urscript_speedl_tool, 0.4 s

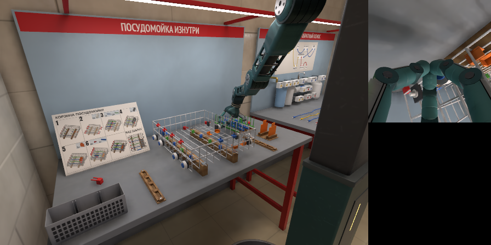R 230 430 1096, -61 78 -13, -60 -56 -57, 0, tips 0 -8 153, 7 4 153, -7 4 154. Base. Camera 505, -1 34 94, 100 4 0

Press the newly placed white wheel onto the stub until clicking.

speedl(in_tool([0.000, 0.046, 0.035, 0.00, 0.00, 0.00]), a=5)
rq_move(255)
set_thumb([0.000, 0.003, -0.001])
set_index([-0.005, -0.003, -0.002])
set_middle([0.005, -0.002, -0.003])
set_base([0.000, 0.000, -0.008])
